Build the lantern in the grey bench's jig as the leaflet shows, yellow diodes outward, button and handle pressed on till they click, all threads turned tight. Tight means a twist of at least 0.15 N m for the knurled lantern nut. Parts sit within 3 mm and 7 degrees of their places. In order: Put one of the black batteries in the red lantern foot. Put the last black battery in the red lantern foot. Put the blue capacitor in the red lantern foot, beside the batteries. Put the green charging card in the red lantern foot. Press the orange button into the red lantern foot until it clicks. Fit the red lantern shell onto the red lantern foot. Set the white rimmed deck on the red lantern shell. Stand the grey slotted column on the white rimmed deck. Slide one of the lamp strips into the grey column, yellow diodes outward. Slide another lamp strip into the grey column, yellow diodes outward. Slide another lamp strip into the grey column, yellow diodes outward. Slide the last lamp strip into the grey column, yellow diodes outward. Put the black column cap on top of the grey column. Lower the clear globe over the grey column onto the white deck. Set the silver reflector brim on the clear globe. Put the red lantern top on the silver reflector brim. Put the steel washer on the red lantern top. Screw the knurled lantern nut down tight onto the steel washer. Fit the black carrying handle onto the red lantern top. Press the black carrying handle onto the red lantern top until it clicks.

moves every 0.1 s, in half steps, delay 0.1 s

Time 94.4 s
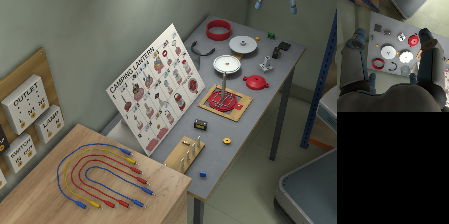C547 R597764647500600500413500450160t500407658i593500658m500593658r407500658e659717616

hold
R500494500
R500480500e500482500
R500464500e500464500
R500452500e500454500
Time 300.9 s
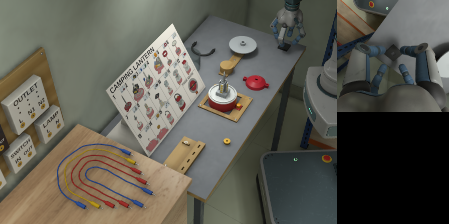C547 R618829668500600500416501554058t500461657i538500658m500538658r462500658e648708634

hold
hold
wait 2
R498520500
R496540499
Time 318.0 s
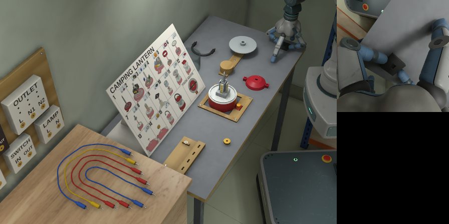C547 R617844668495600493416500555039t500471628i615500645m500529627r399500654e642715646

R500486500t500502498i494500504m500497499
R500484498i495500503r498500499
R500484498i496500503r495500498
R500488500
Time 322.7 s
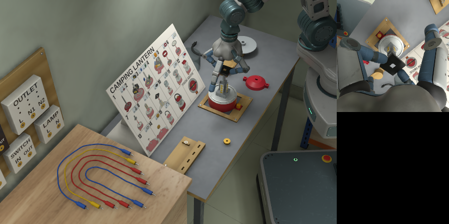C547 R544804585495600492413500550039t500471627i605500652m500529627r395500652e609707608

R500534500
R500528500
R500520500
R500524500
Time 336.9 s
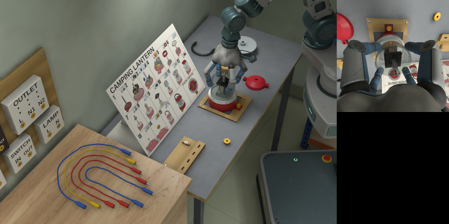C547 R544814586492599487404489475086t500448657i553500657m500553657r447500657e607709610

R500506500
hold
R500502500
hold
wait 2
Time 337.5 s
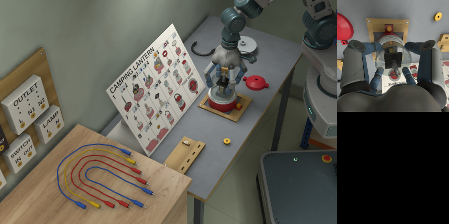C547 R544815586492599487404489475089t500447657i554500658m500554658r446500657e607710610

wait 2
Rt500505500i490501499m500490499r510501499
Rt500499500i499500500m500499500r501500500
Rt500498500i502500500m500502500r498500500
Rt500496500i504500500m500504500r496500500
Rt500495500i505500500m500505500r495500500
Rt500495500i505500500m500505500r495500500
Rt500497500i503500500m500502500r497500500
Ri501500500
hold
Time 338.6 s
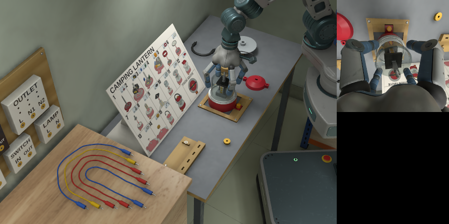C547 R544815586492599487404489475099t500441657i559500657m500559658r441500657e607710610

hold
R500486500
R500472500
R500466500
R500474500
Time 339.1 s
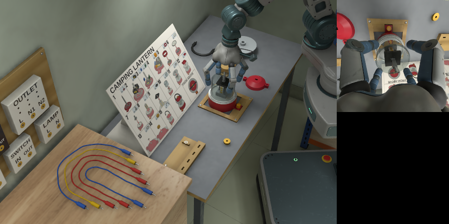C547 R544811586492599487404489475099t500441657i559500657m500559658r441500657e608709610

R500486500
R500494500
hold
hold
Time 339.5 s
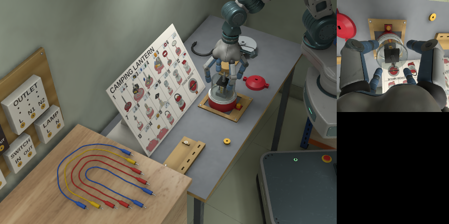C547 R544808586492599487404489475099t500441657i559500657m500559658r441500657e610708610

hold
R506488509t500512500i488500500m500488500r512500500
R516476521
R530474541502500498500t500512500i488500500m500488500r512500500
R543480557504500497500t500512500i488500500m500488500r512500500
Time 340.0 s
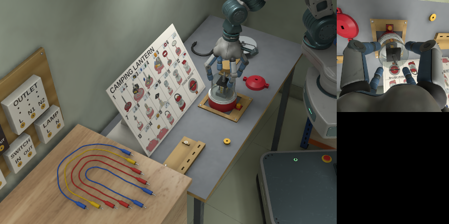C547 R545806588492599487404489475084t500449657i552500658m500552658r448500658e613707611

R553486574504500497500t500511500i488500500m500487500r512500500
R563490588506500497500t500511500i488500500m500487500r512500500
R565496596506502497500t500511500i488500500m500487500r512500500
R560502601505502495500t500501500i497500499m500496499r503500499
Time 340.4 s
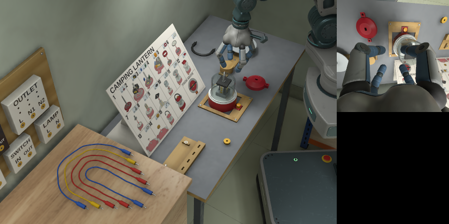C547 R556802603494599489404491475056t500463657i539500658m500538658r462500658e624705616

R550510604507502495500t500505498i491500497m500491497r509500497
R541518608507502495500t500501500i498500499m500497499r502500499
R531526608507502497500t500507499i491500498m500491498r509500498
R521530610507502497500t500509498i487500496m500487496r513500496
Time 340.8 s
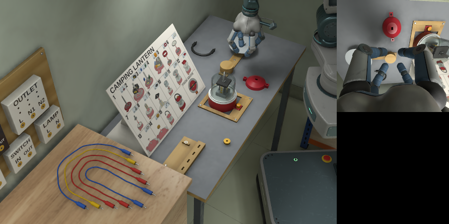C547 R567804625496600493403495476041t500469656i530500656m500529656r470500656e633705620

R511534610507500497500t500502501i499500502m500501502r501500502
R506538609507500497500t500500501i500500501m500499500r500500501e469522540
R503538603506502497500t500497502i506500503m500507503r494500503
R503532591506502497500
